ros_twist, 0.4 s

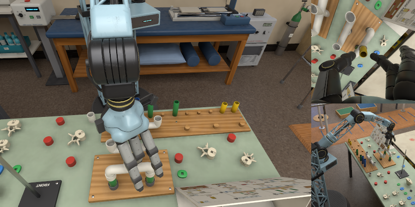R 864 -271 962, 3 -1 -100, 99 13 3, 40, tips 0 -33 176, 30 106 170, 0 31 178, -30 106 170. Base. Camera 1156 -356 1421, -63 37 -69, 49 87 2

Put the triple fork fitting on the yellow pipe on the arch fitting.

twist: {linear: {x: -0.146, y: 0.069, z: 0.061}, angular: {x: 0.01, y: 0.00, z: 0.12}}
gripper: {position: 0.056}
thumb: {thumb_x: 0.000, thumb_y: -0.007, thumb_z: 0.000}
index: {index_x: 0.000, index_y: 0.021, index_z: -0.017}
middle: {middle_x: 0.000, middle_y: 0.007, middle_z: 0.000}
ring: {ring_x: 0.000, ring_y: 0.025, ring_z: -0.019}
cmd_vel: {linear: {x: 0.000, y: 0.000}, angular: {z: 0.000}}
